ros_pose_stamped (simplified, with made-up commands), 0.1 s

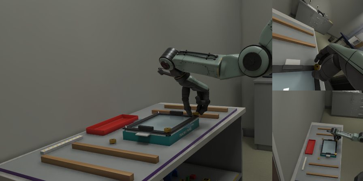R 501 -403 80, 1 -1 -100, -78 -62 0, 32, tips 19 31 149, 31 81 150, 9 82 150, -14 48 79. Base. Camera 454 878 370, 22 -96 -15, -97 -22 -6
pose: {position: {x: 0.5015, y: -0.4033, z: 0.0797}, orientation: {x: 0.900, y: -0.436, z: 0.004, w: 0.002}}
gripper: {position: 0.0316}
thumb: {thumb_x: 0.0194, thumb_y: 0.0307, thumb_z: 0.1488}
index: {index_x: 0.0311, index_y: 0.0813, index_z: 0.1497}
middle: {middle_x: 0.0087, middle_y: 0.0816, middle_z: 0.1499}
ring: {ring_x: -0.0135, ring_y: 0.0483, ring_z: 0.0795}
base: {forward: 0.0000, left: 0.0000, turn_left: 0.000}

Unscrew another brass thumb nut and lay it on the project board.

pose: {position: {x: 0.5002, y: -0.4030, z: 0.0802}, orientation: {x: 0.900, y: -0.437, z: 0.001, w: 0.003}}
gripper: {position: 0.0315}
thumb: {thumb_x: 0.0190, thumb_y: 0.0308, thumb_z: 0.1483}
index: {index_x: 0.0311, index_y: 0.0814, index_z: 0.1497}
middle: {middle_x: 0.0087, middle_y: 0.0818, middle_z: 0.1498}
ring: {ring_x: -0.0135, ring_y: 0.0483, ring_z: 0.0794}
base: {forward: 0.0001, left: 0.0000, turn_left: 0.000}
